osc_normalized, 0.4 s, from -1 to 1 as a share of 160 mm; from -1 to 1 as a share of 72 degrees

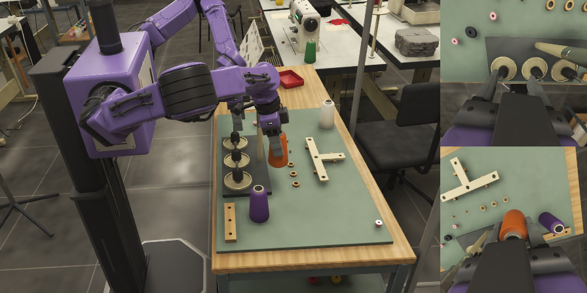R 489 -136 979, 21 -4 -98, -19 -98 0, 51. L 392 79 942, 7 -2 -100, -18 -98 1, 64. Base. Camera 343 -995 1589, -2 82 -57, 100 -3 -8

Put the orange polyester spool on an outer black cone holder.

[-0.429, 0.392, 0.106, 0.006, 0.001, 0.116, 0.13, 0.384, 0.433, 0.020, -0.006, -0.061, 0.093, -0.53, 0.000, 0.000, 0.000]
